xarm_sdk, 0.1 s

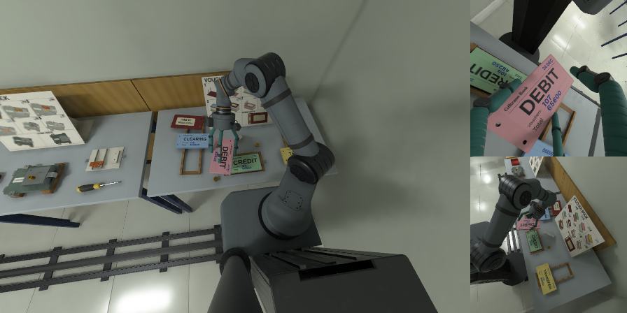R 363 178 153, -59 15 -79, -77 18 61, 116. Base. Camera 5 161 807, 47 -6 -88, -13 -99 0
arm.set_servo_cartesian([362.8, 178.1, 152.8, 142.6, 0.2, -103.5])
arm.set_gripper_position(771)
base.move(0.0, 0.0, 0.0)

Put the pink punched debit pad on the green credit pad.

arm.set_servo_cartesian([365.9, 156.5, 153.7, 142.6, 0.0, -89.3])
arm.set_gripper_position(701)
